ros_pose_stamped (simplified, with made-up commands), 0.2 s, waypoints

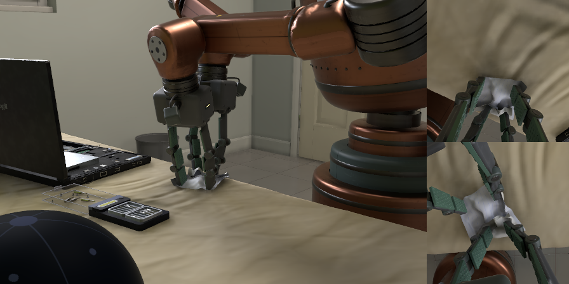R 497 88 545, 9 9 -99, 68 -73 0, 47. L 533 149 545, -17 -21 -96, 78 -63 0, 52. Camera 713 1048 815, -23 -95 -22, -97 24 0
right_pose: {position: {x: 0.4973, y: 0.0882, z: 0.5446}, orientation: {x: -0.928, y: -0.366, z: -0.059, w: 0.023}}
right_gripper: {position: 0.0467}
left_pose: {position: {x: 0.5326, y: 0.1493, z: 0.5447}, orientation: {x: 0.895, y: 0.425, z: -0.124, w: 0.060}}
left_gripper: {position: 0.0515}

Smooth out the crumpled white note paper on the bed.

right_pose: {position: {x: 0.4972, y: 0.0873, z: 0.5422}, orientation: {x: -0.929, y: -0.366, z: -0.058, w: 0.023}}
right_gripper: {position: 0.0444}
left_pose: {position: {x: 0.5325, y: 0.1492, z: 0.5437}, orientation: {x: 0.894, y: 0.425, z: -0.125, w: 0.059}}
